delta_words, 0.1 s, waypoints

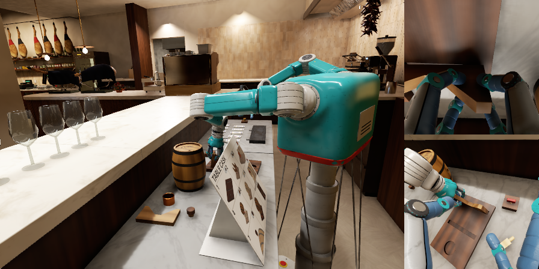R 198 258 1334, -75 59 -30, 33 73 60, 64, tips 0 -38 123, 96 0 108, 0 39 123, -96 0 108. L 44 478 1186, -15 98 14, 39 19 -90, 19, tips 0 18 121, 19 0 122, 0 -14 122, -14 0 122. Base. Camera 555, -1 28 96, 100 4 0

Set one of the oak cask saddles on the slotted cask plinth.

R right 0 tipaway 0 open 1t500500500i500500500m500500500r500500501 L left 4 down 2 away 1 tipnear 2 tipright 4 close 14t500476484i462499469m500535468r535499469 B500500500
